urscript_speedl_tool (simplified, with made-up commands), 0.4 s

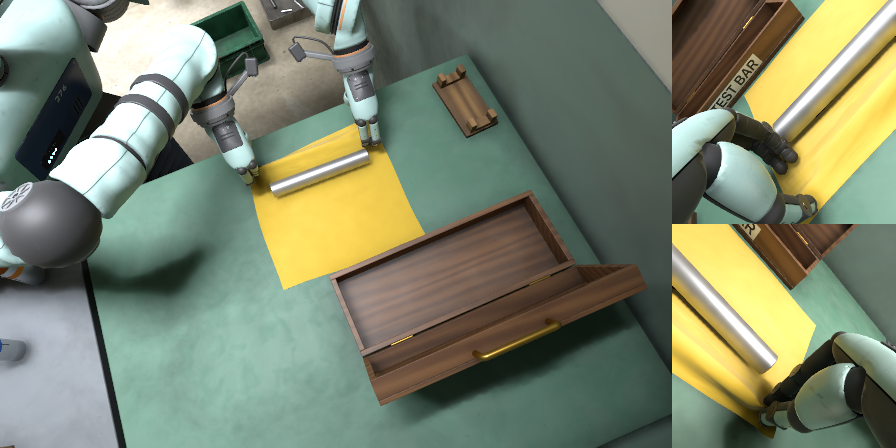R -202 673 329, 1 100 -2, 36 -2 -93, 0, tips 11 30 106, 16 40 105, 4 41 106. L -19 687 407, 2 100 -1, -36 2 93, 29, tips 13 -18 105, 20 -61 105, 5 -60 106. Base. Camera 700, -9 94 33, 100 10 0

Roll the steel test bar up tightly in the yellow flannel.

right: speedl(in_tool([-0.001, 0.000, 0.000, 0.00, 0.00, 0.00]), a=5)
right: rq_move(255)
right: set_thumb([0.000, 0.000, 0.000])
right: set_index([0.000, 0.000, 0.000])
right: set_middle([0.000, 0.000, 0.000])
left: speedl(in_tool([0.000, 0.001, 0.008, 0.00, 0.00, 0.00]), a=5)
left: rq_move(160)
left: set_thumb([0.000, 0.000, 0.000])
left: set_index([0.000, 0.000, 0.000])
left: set_middle([0.000, 0.000, 0.000])
set_base([0.000, 0.000, 0.000])
